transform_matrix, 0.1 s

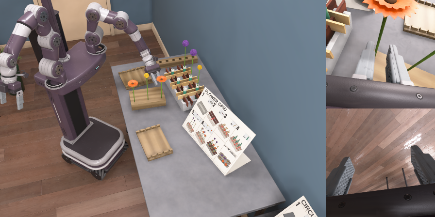R 102 -498 395, 5 -35 -94, 99 14 0, 94. L 507 228 155, 73 -48 -49, -54 -84 2, 22. Base. Camera 1265 -1018 1442, -35 60 -72, 87 50 0
right matrix: -0.129 0.990 0.047 0.102 0.927 0.138 -0.349 -0.498 -0.352 -0.002 -0.936 0.395; gripper: 0.094
left matrix: 0.425 -0.539 0.727 0.507 -0.247 -0.842 -0.480 0.228 0.871 0.024 -0.491 0.155; gripper: 0.022
base: 0.000 0.000 0.000

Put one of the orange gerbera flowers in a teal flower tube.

right matrix: -0.130 0.991 0.046 0.103 0.927 0.137 -0.349 -0.498 -0.352 -0.003 -0.936 0.395
left matrix: 0.427 -0.532 0.731 0.523 -0.245 -0.847 -0.473 0.220 0.870 0.023 -0.492 0.149; gripper: 0.021
